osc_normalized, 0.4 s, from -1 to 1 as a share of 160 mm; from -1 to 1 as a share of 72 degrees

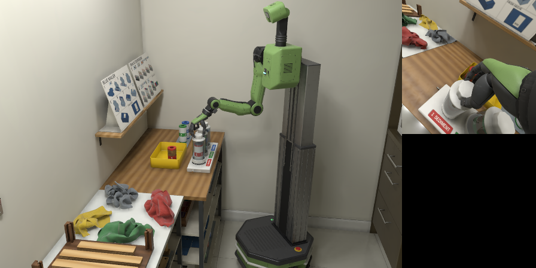R 504 -148 213, 3 16 -99, 98 -21 0, 39, tips 14 15 124, 26 69 126, 4 69 124, -10 43 56. Base. Camera 1221 2078 1141, -29 -88 -37, -95 32 -1

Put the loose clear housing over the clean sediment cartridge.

[-0.004, -0.002, 0.057, 0.056, -0.017, -0.079, 0.48, 0.000, 0.000, 0.000, 0.000, 0.000, 0.000, 0.000, 0.000, 0.000, 0.000, 0.000, 0.000, 0.000, 0.000, 0.000]
